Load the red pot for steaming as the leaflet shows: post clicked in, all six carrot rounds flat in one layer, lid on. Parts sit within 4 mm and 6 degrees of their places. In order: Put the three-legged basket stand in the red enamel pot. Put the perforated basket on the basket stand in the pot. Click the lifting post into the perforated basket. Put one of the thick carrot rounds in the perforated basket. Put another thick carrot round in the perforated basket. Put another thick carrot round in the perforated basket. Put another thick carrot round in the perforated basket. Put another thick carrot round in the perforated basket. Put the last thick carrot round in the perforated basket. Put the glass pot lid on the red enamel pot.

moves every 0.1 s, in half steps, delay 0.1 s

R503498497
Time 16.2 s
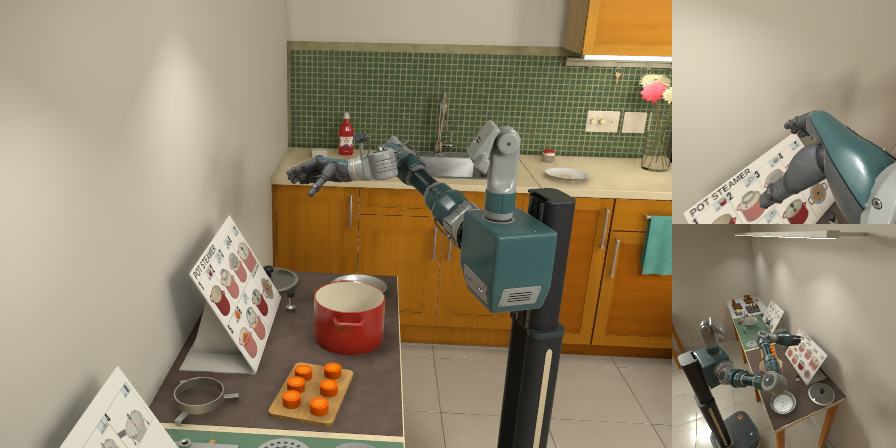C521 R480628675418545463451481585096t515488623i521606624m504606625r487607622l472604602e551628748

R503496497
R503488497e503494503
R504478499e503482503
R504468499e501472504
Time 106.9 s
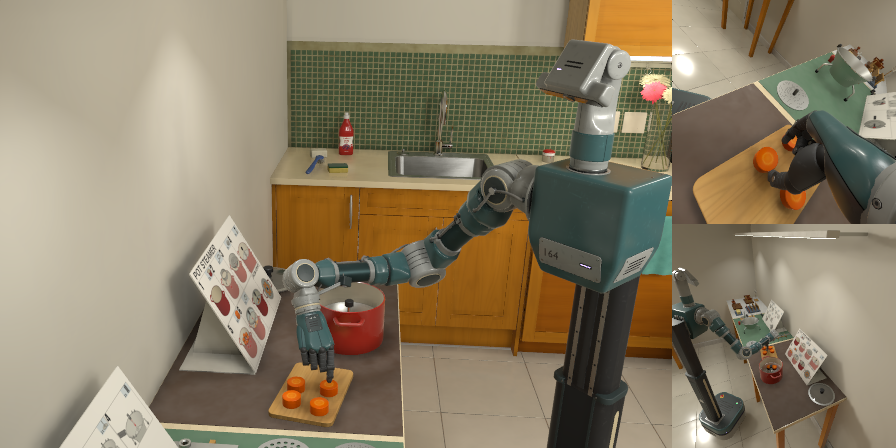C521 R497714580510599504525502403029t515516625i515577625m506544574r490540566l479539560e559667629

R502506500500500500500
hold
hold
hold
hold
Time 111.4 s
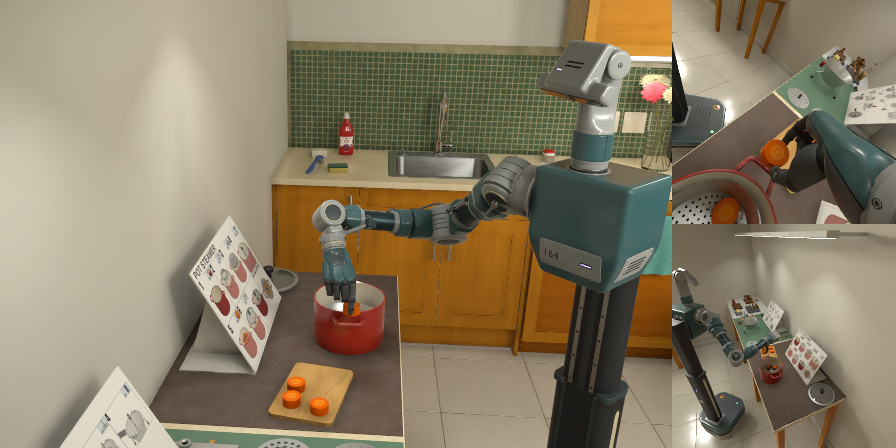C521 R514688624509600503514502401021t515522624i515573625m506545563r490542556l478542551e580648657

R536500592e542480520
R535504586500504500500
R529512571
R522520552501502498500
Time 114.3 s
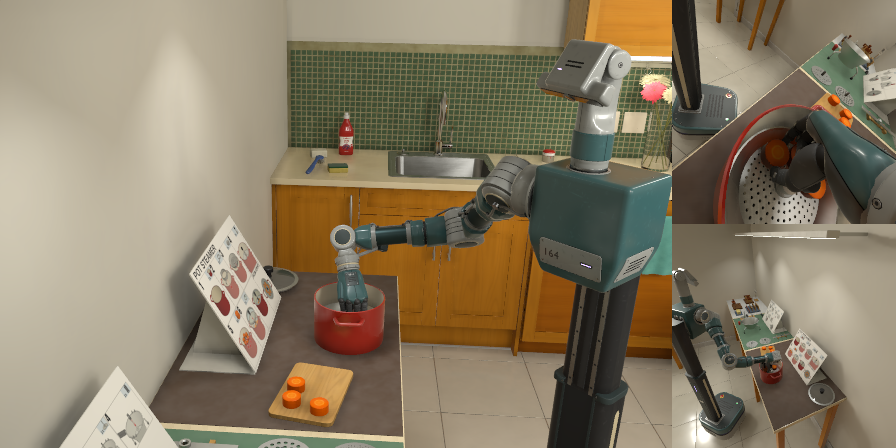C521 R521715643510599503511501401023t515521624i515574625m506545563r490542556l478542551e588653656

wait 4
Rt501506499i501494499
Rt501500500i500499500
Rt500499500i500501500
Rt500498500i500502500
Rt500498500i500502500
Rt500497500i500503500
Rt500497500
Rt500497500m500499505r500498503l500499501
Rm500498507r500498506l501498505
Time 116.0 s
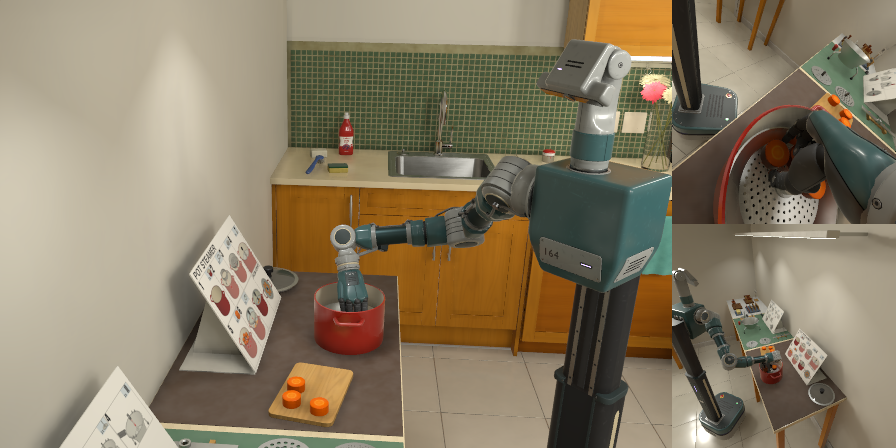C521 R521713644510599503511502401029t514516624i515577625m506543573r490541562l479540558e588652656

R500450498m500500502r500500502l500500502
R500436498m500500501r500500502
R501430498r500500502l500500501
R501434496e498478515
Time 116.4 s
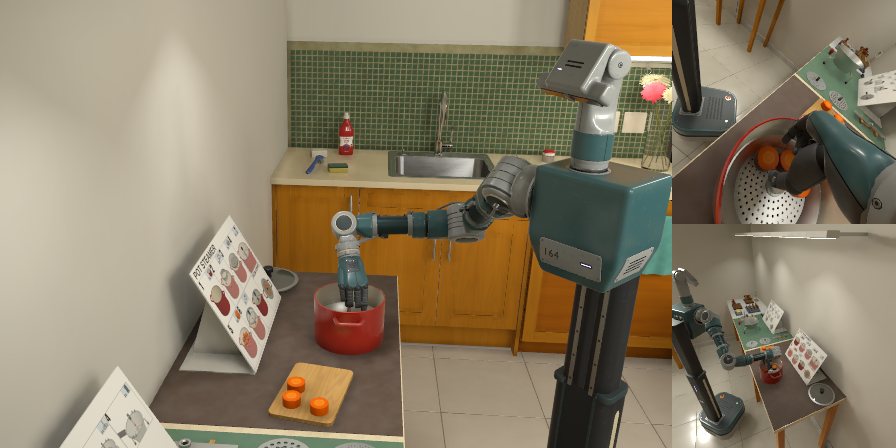C521 R521700644509600503511502401029t514516624i515577625m506543574r490541565l479539560e590649658

R498444492e493480512
R489458480500504500500
R476470465500510502500r500499501
R468482448501518504500
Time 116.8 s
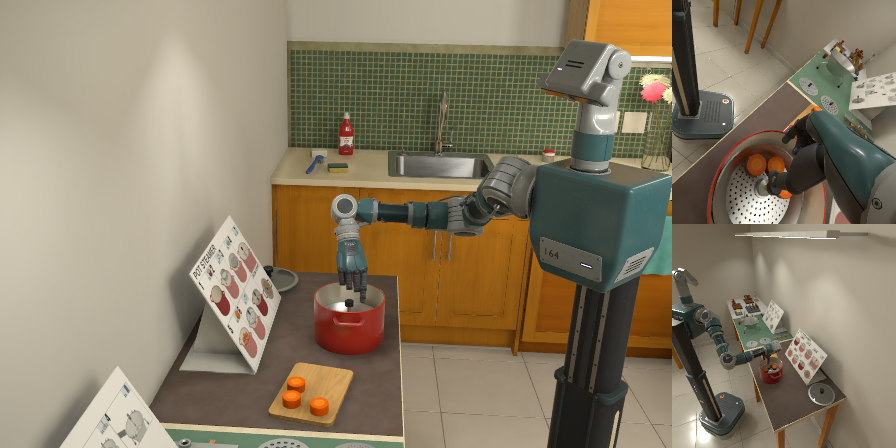C521 R517691639509600503506502400029t514516624i515577625m506543574r490540566l479539560e588647660

R464490439501526506500
R460496434502532508500
R458498432502536510500
R458500432502536510500
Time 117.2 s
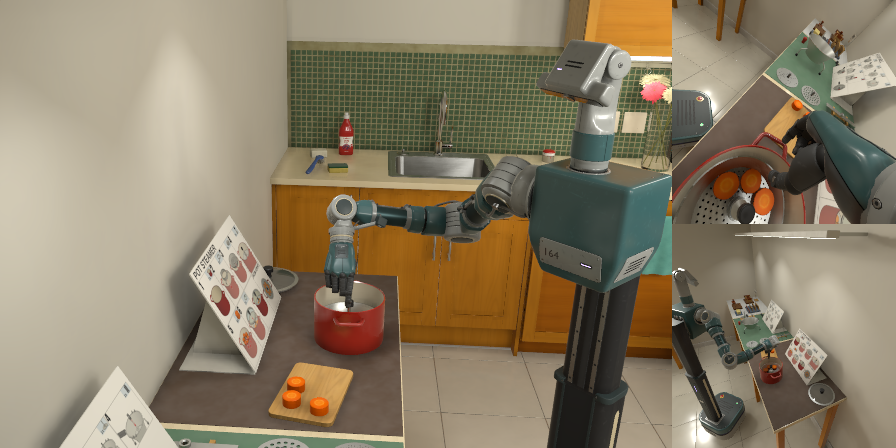C521 R509691627505600503485504401029t514516624i515577625m506543574r490540566l479539560e587651657

R460502432502536510500
R460504432504538509500
R458506432504538509500
R458508432506536509500
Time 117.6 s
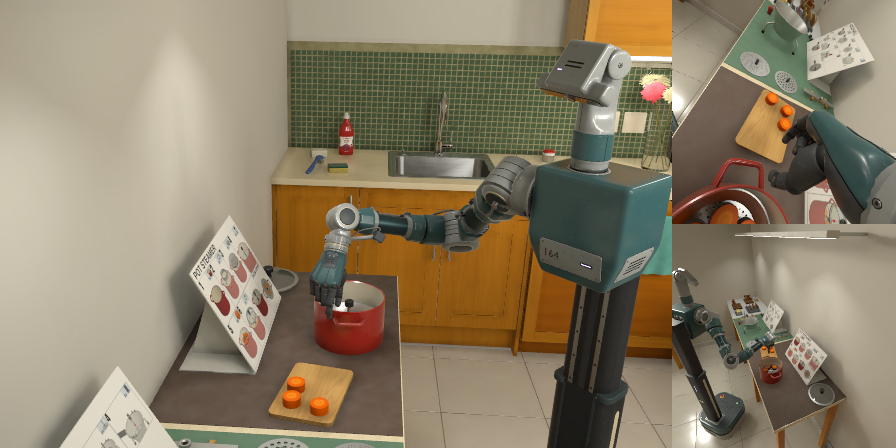C521 R499691613500600505458505409029t514516624i515577625m506543574r490540566l479539560e584656653

R458510432506536509500
R460514434506536509500
R460518434508536506500
R461524436508536506500
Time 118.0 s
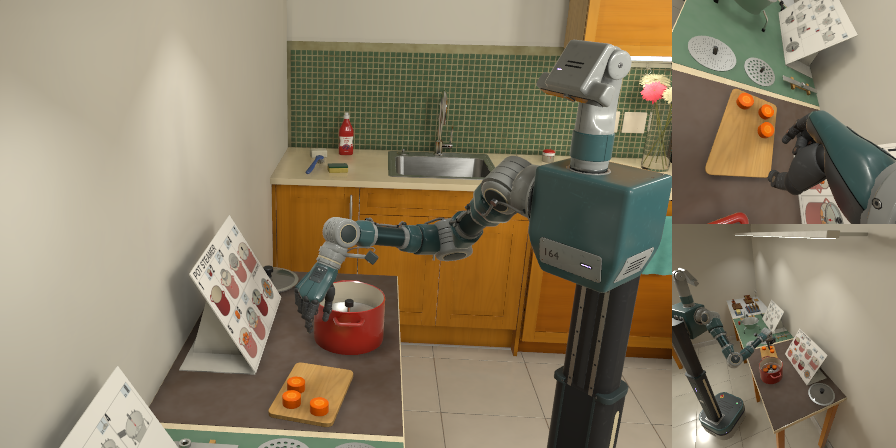C521 R489695597498599512433507426029t514516624i515577625m506543574r490540566l479539560e577660648

R462532440508538506500
R467542444508536506500
R471550450507534504500
R477556460505526505500
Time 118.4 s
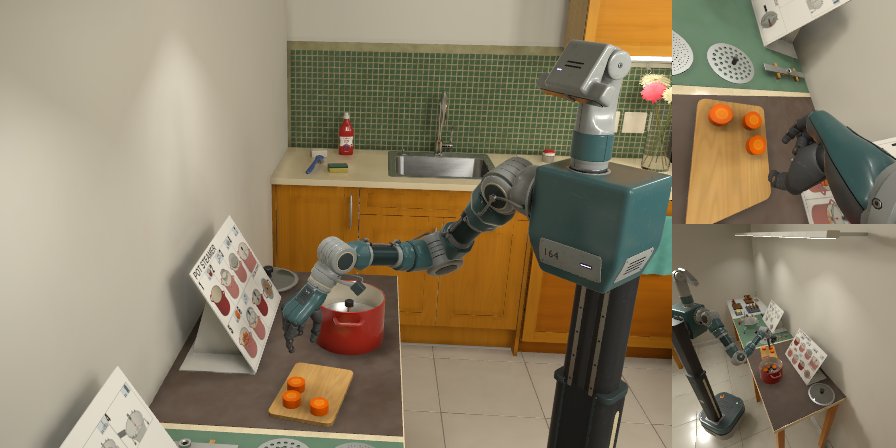C521 R481705586499598518416508447029t514516624i515577625m506543574r490540566l479539560e570667637

R487560474505516503500
R497552488502508501500
R501536498
R502518500
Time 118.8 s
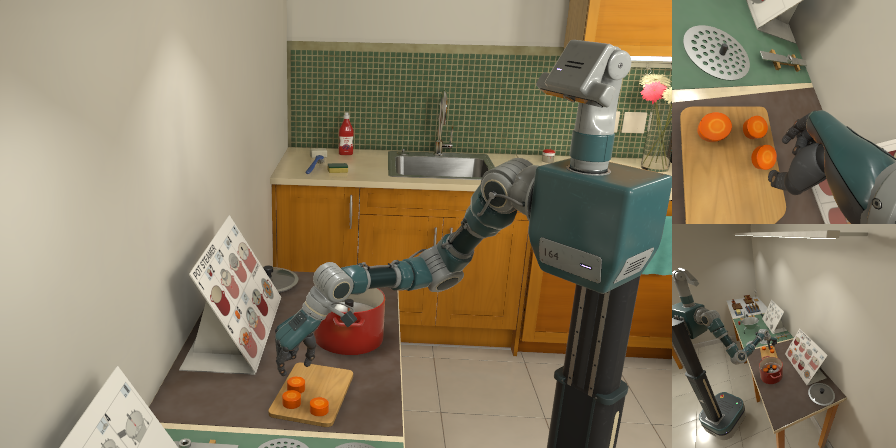C521 R479714584499598519413509451029t514516624i515577625m506543574r490540566l479539560e570671631

R504508499
hold
hold
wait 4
R504502499t500497500i500503500
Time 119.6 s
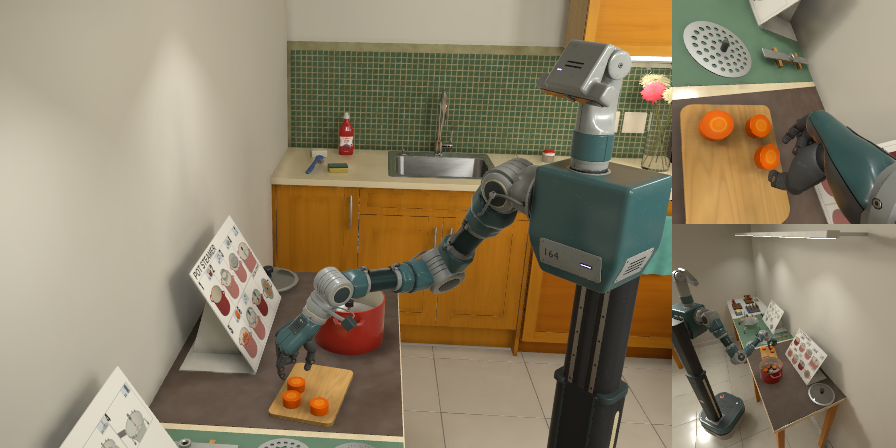C521 R479715584499598519413508451029t514516624i515577625m506543574r490540566l479539560e570672631

R504506501
R504514501
R502522501
R502526500
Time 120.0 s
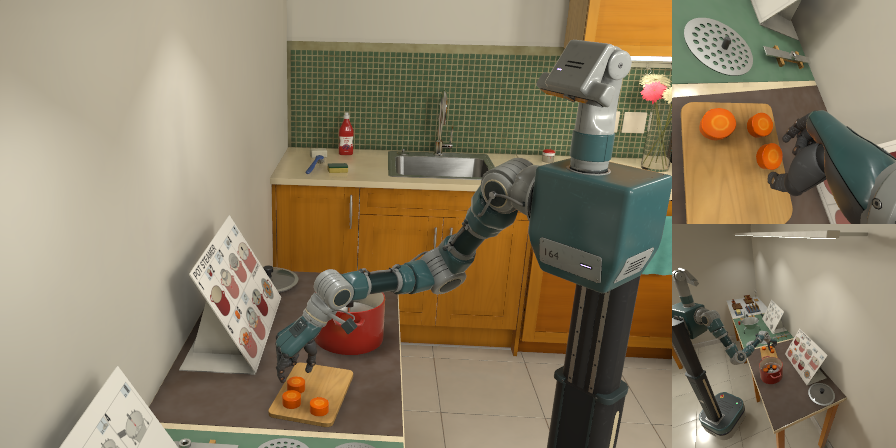C521 R480718584499598519413509451033t514514624i515580625m506544574r490540566l479539560e571672630

R502524500
R504518499
R504510499
hold
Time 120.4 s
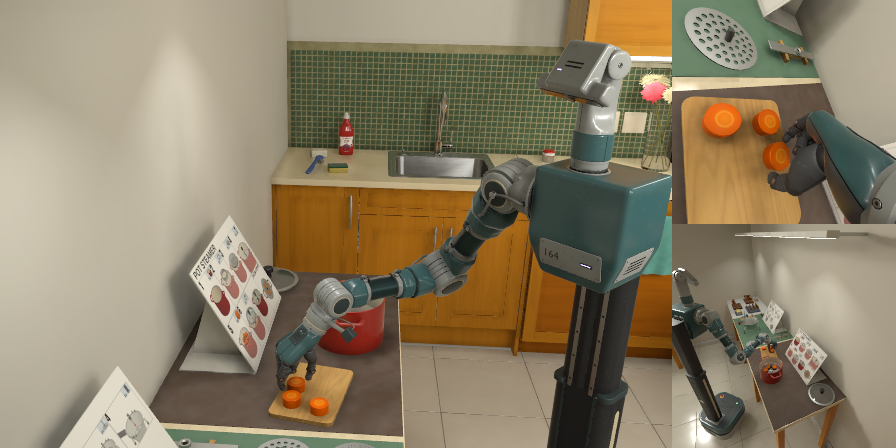C521 R480723584499598519413508451033t514514624i515580625m506544574r490540566l479539560e572673629

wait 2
Rt500506500i500495500
hold
Ri500495500
Rt500504500i500495500
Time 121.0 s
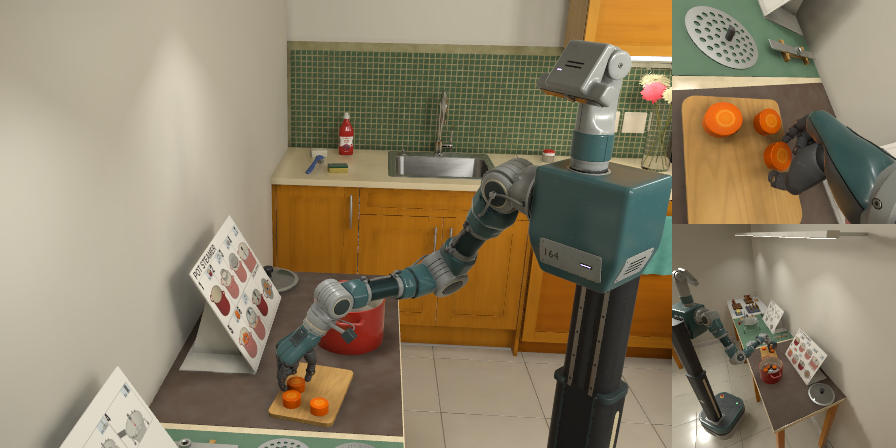C521 R480723584499598519413508451025t514519625i515575625m506544574r490540566l479539560e572673629

Rt500504500i500495500
Rt501500500i500499500
Rt501504499i501495499m500500499r500500499l500500499
Rt501509498i501491498m500500497r500500497l501500497
Rt500512498i501489498
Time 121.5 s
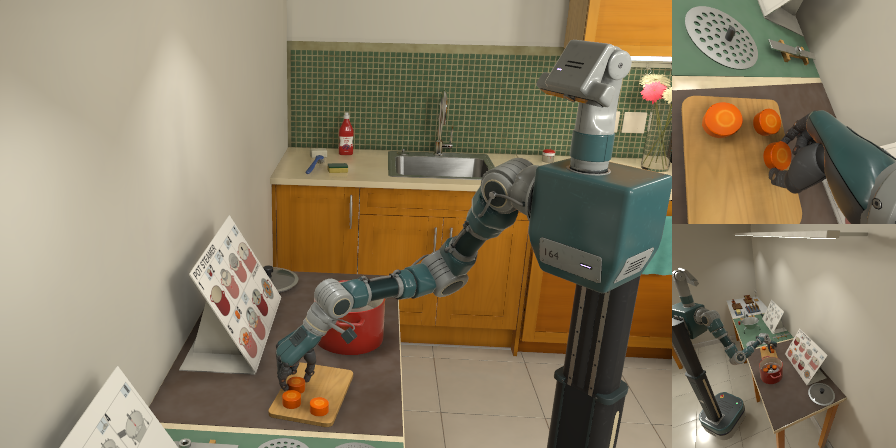C521 R480723584499598519413508451024t515520624i515573625m506544573r490540565l479539559e572673629

Rm500500497r500500497
R502494500i501489498m500500497r500500497l501500497
R502486500t501511498m500500497r500500497
R502474500500502500500m500500497r500500497
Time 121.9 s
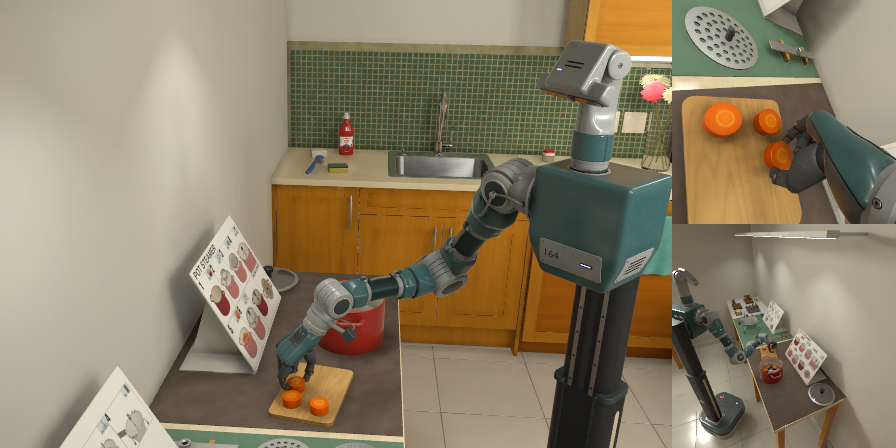C521 R480721584499598519413508451023t514521624i515573625m506544569r490540561l479539555e571673630

R504460501m500500497r500500497l500500498
R508444506500506500500
R512430515500514500500m500500497r500501498l500501498
R518426530500522500500
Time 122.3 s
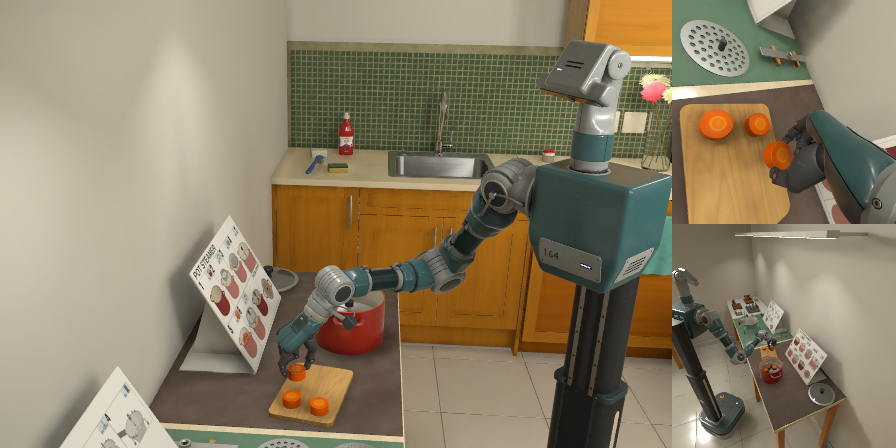C521 R481710585500598519411508456023t515521624i515573625m506544566r491540559l479539553e571671632

R528428544502530500500
R535434557502536500500m500501498r499501499l500501499
R540444566500536500500
R544456573500536500500
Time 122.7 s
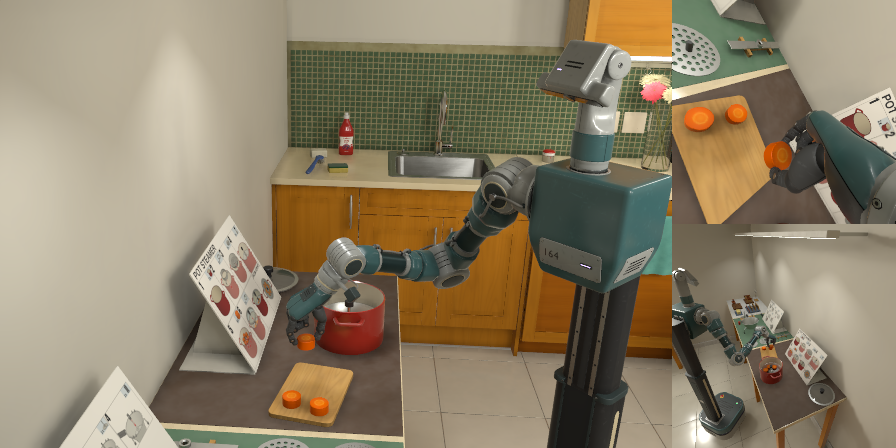C521 R487696597504598518403508479023t515521624i515573625m506545563r490541557l479541552e576670636

R547464579502538500500r500501499l500501499
R550472580502538500500
R548478581502538500500
R548486583501538498500r500502499
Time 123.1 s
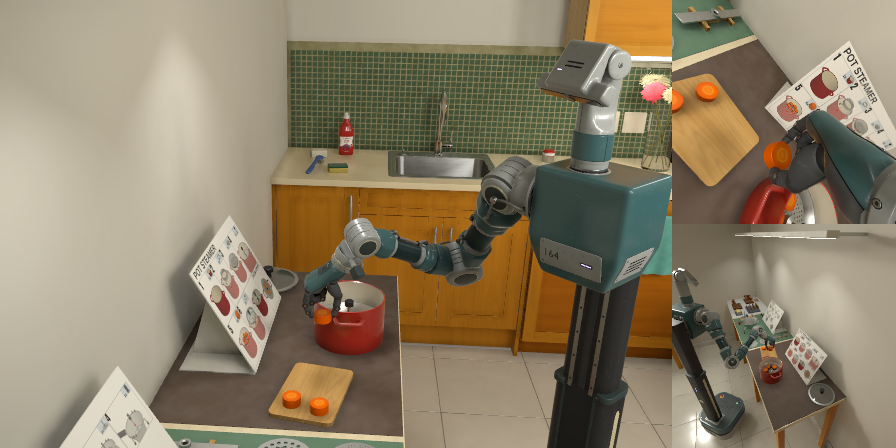C521 R498690614509598517401508507023t515521624i515573625m506545563r490542556l478542551e587670639

R548490583501538498500
R551492584500538500500
R551494584500538500500
R548496583502536500500
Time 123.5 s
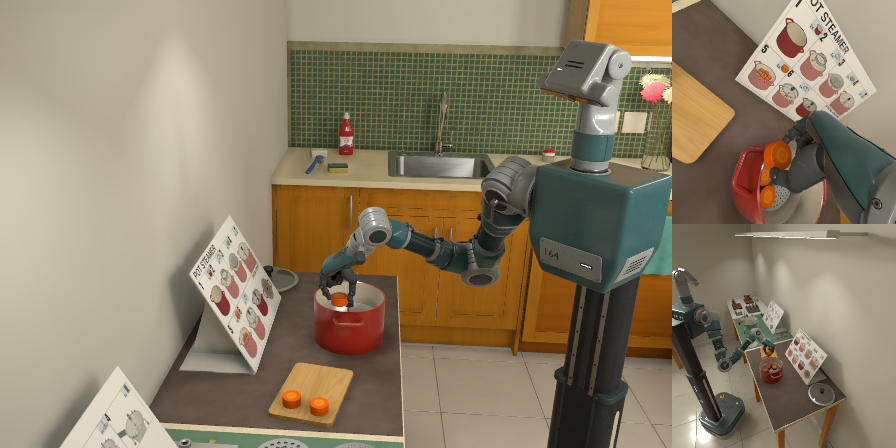C521 R510688635514598513408508537023t515521624i515573625m506545563r490543556l478542551e598671638

R548498583502536500500
R547502579502534500500
R543504572501528498500
R536510561502518500500
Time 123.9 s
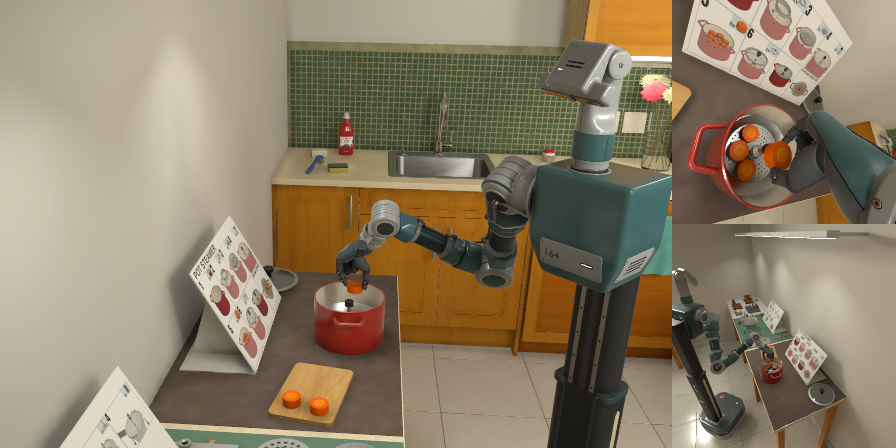C521 R520689651517598509418509557023t515521624i515573625m506545563r490543556l478542551e607671637

R528518546502510500500
R518532529
R509548512500502500500
R502558501e519504487
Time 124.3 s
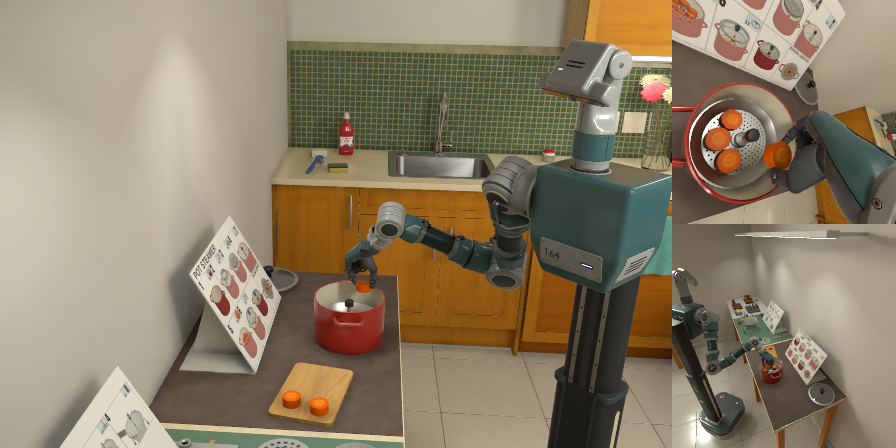C521 R523695657517598509420509560023t515521624i515573625m506545563r490543556l478542551e613671635

R500562498
R500552498
R501536498
R501518496
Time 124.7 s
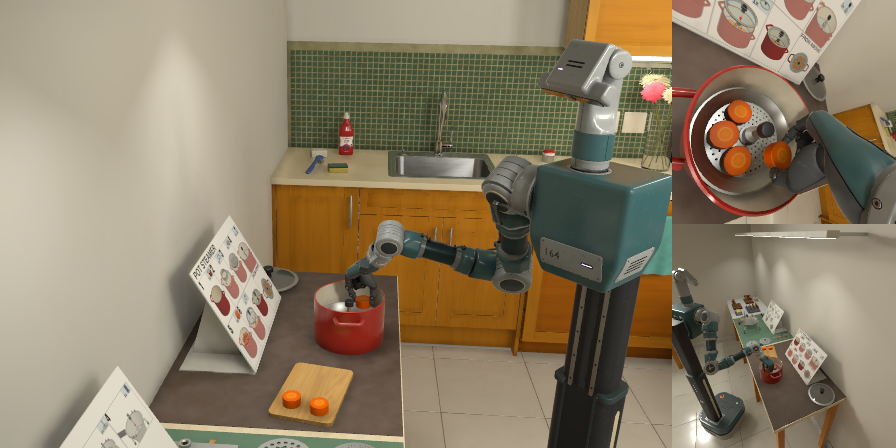C521 R523707657517598509420509560023t515521624i515573625m506545563r490543556l478542551e616673632

hold
hold
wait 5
R500506498
R500514498
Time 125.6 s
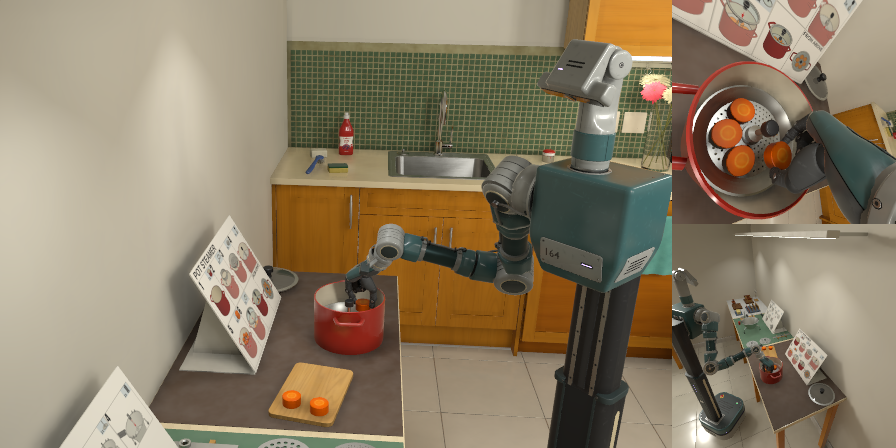C521 R523707657517598509420508560023t515521624i515573625m506545563r490543556l478542551e616673631

R499520496
R501524496
R502526493e504498501
R504522491e506494509
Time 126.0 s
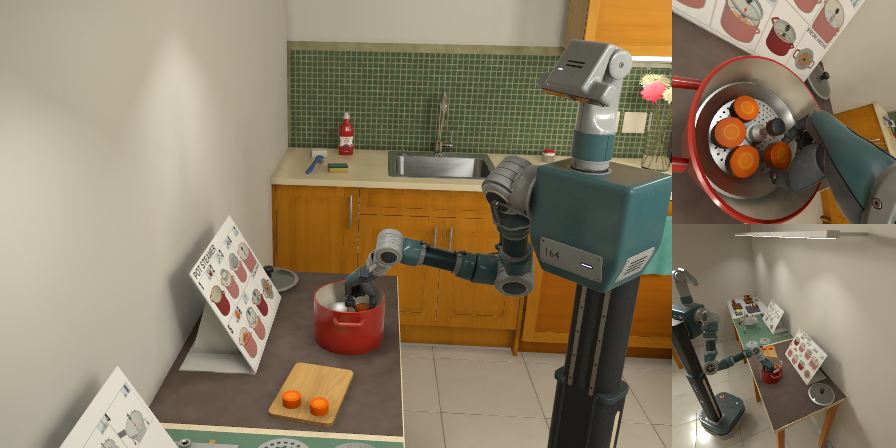C521 R523712656517598509420509560023t515521624i515573625m506545563r490543556l478542551e617673630

R502516493e503490514
R501512498e502490516
hold
hold
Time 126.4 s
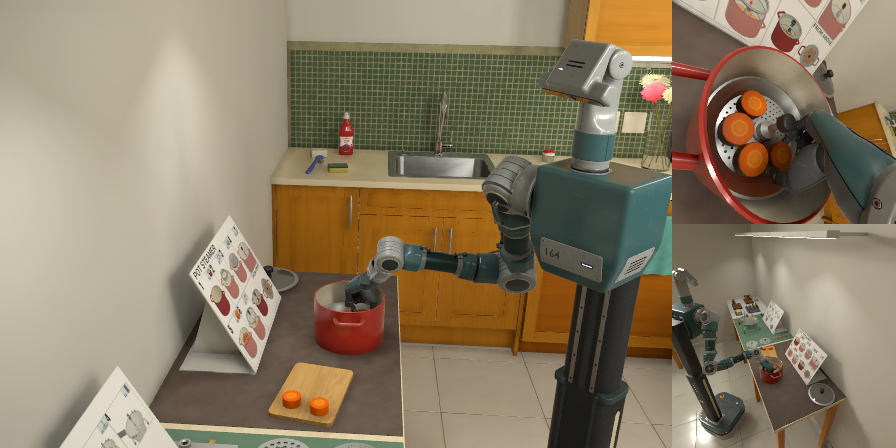C521 R523715656517598509420508560023t515520624i515573625m506545563r490543556l478542551e618672633

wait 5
Rt501506499i501494499
Rt500501500i500499500
Rt500499500i500501500
Rt500499500i500502500
Rt500498500i500502500
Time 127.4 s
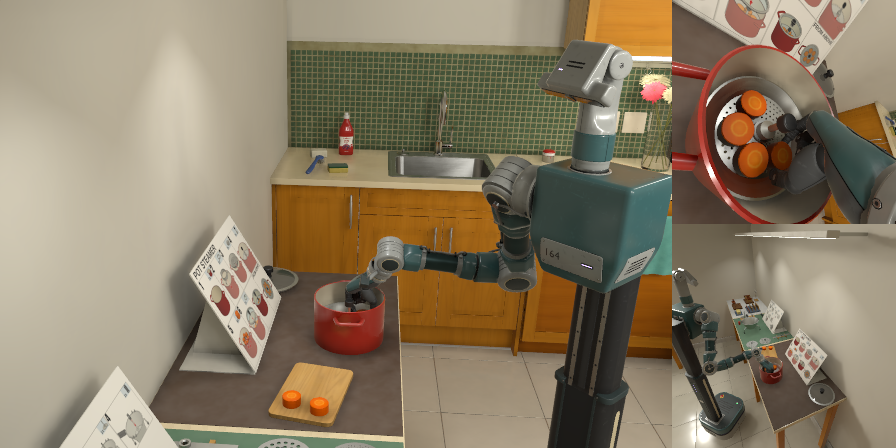C521 R523716656517598509420508560027t514518624i515575625m506545563r490543556l478542551e618672633

Rt500498500i500503500
Rt500498500i500502500
Rt500498500m500499504r500498504l500499503
R501494496m500498507
R501486496i500501500m500499509r500498507l501498506
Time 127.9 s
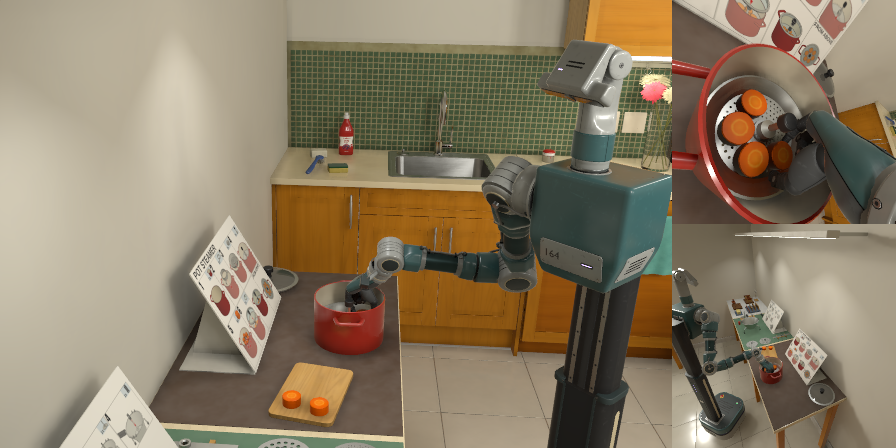C521 R523715656517598509420508560029t514516624i515577625m506543566r490542559l478541553e618672633

R501470498t501499500r500500504
R500450498m500501504r500500504l500500503
R500436498l500500502
R500430498m500500502r500500502l500500502
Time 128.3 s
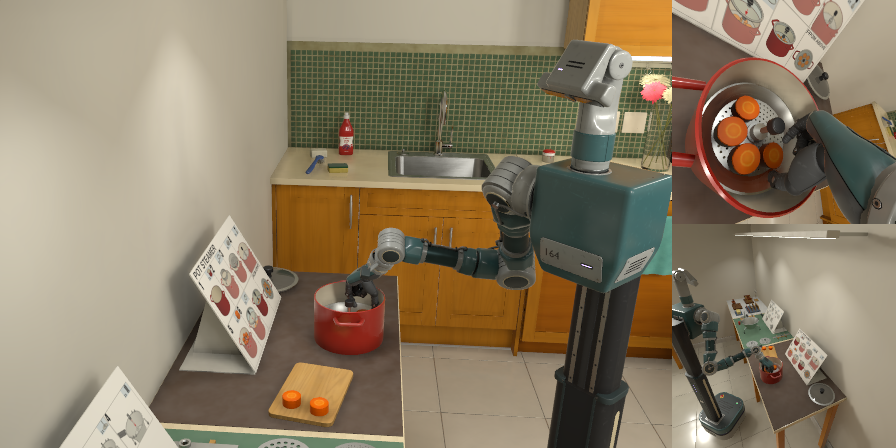C521 R523706656517598509420508560030t515515624i515578625m506544573r490541564l478540558e617670635

R499432496
R498440492r500499501
R490456478500498500500r500499501l500499501
R479470458500494500500e467496515
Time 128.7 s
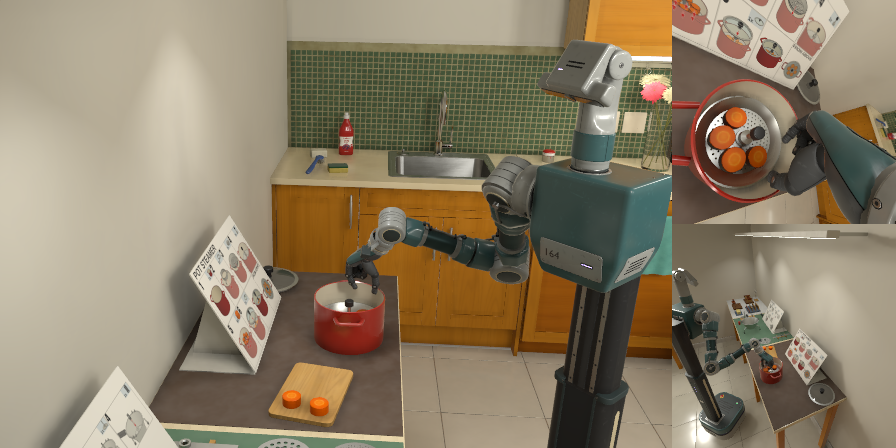C521 R522693653516598509420508559030t515515624i515578625m506543574r490540566l478539560e613669638

R467482436500488498500
R461490421500480498500
R456494410500474500500
R454498402500472500500
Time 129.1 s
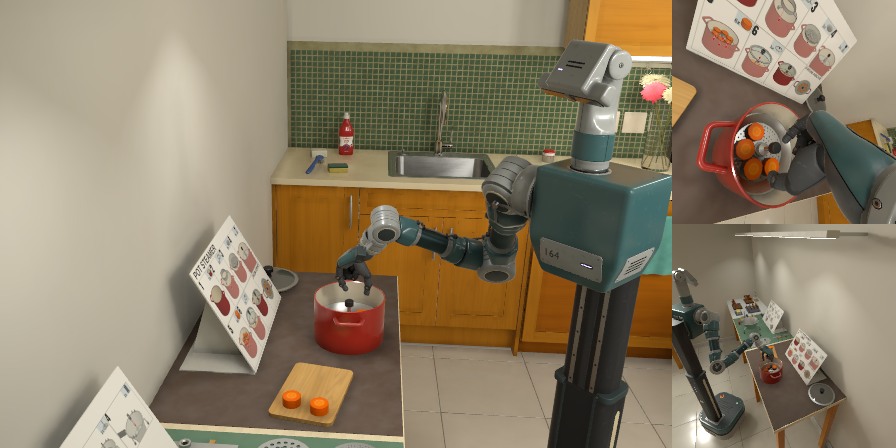C521 R513691636515598512411508546030t515515624i515578625m506543574r490540566l478539560e604669640

R452500401498470500500
R452500401498468500500
R452500401498466500500e433500497
R452502401498468500500e430498493
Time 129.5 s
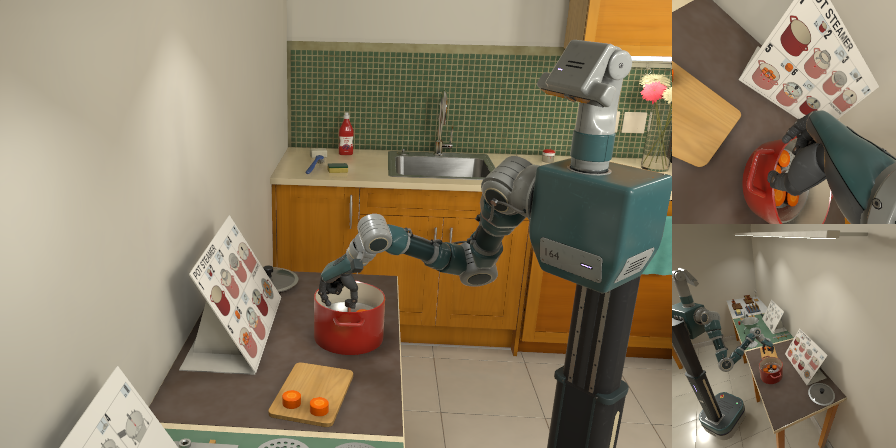C521 R503691618513598515404509526030t515515624i515578625m506543574r490540566l478539560e590671639

R452504401498468500500
R454506400498468500500
R454512402498468500500
R454516402498468500500
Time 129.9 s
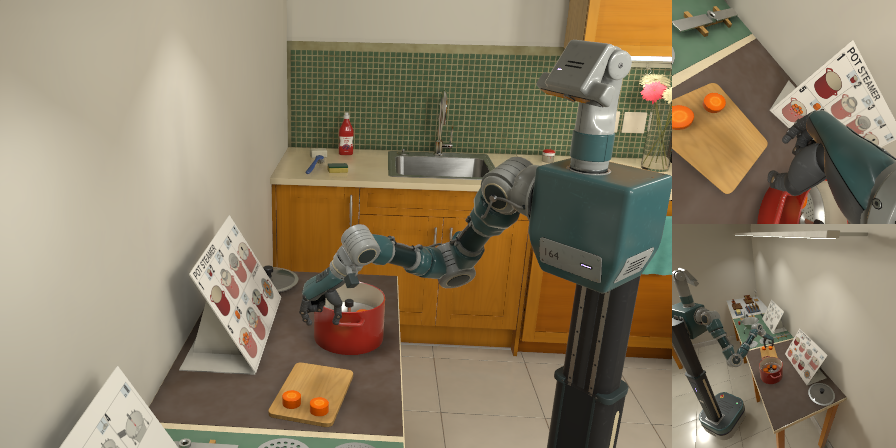C521 R492693597509598517400509503030t515515624i515578625m506543574r490540566l478539560e575671635

R455524404498468500500
R456532408498468500500
R462544417498470500500
R467556428496474501500
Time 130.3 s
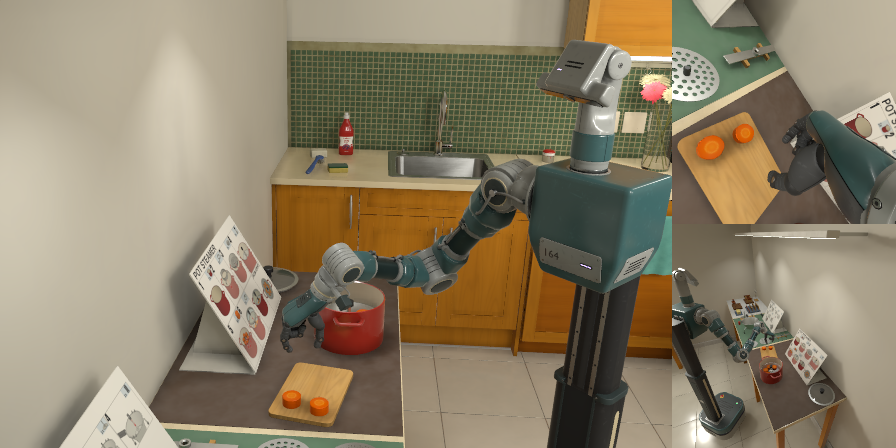C521 R481701575506598519403510477030t515515624i515578625m506543574r490540566l478539560e563671626

R478564448496482501500
R490564468498490500500
R498554486499494502500
R501538496499498502500
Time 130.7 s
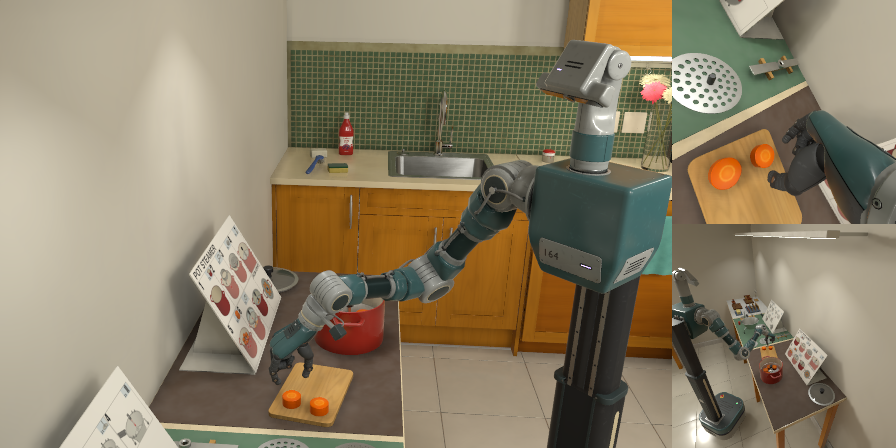C521 R477712569504598518405510470030t515515624i515578625m506543574r490540566l478539560e562674621

R504522499
hold
hold
hold
